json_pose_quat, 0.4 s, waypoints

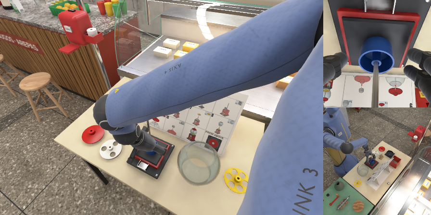R 657 -99 79, 37 -9 -92, 25 97 1, 93, tips 0 -59 177, 15 57 178, -15 57 178. Base. Camera 328 -245 709, 65 18 -74, 24 -97 -2
{"arm": {"position": [0.657, -0.099, 0.079], "rotation": [0.195, 0.123, 0.973, -0.021], "gripper": 0.093, "thumb": [0.000, -0.059, 0.177], "index": [0.015, 0.057, 0.178], "middle": [-0.015, 0.057, 0.178]}, "base": [0.000, 0.000, 0.000]}

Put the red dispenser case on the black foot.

{"arm": {"position": [0.647, -0.035, 0.106], "rotation": [0.190, 0.123, 0.974, -0.020], "gripper": 0.137, "thumb": [0.000, -0.081, 0.177], "index": [0.015, 0.078, 0.178], "middle": [-0.015, 0.079, 0.178]}}
